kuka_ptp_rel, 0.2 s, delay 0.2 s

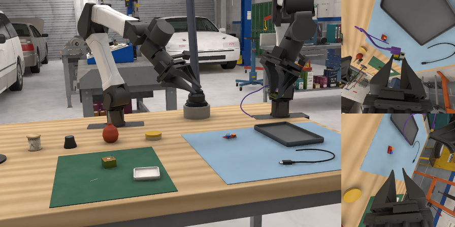R joints 40 -26 134 27 78 78, 250 -41 151, 40 61 -69, 37 58 73, 22. L joints 15 10 88 76 65 -38, 345 177 143, -2 -43 -90, 80 53 -27, 24. Camera 1370 -214 341, -97 8 -23, 9 100 -3

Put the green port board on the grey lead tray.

L: PTP_REL {A1 -2.31, A2 -1.75, A3 4.68, A4 -1.85, A5 -0.37, A6 -15.49}
L: GRIP(19.9)
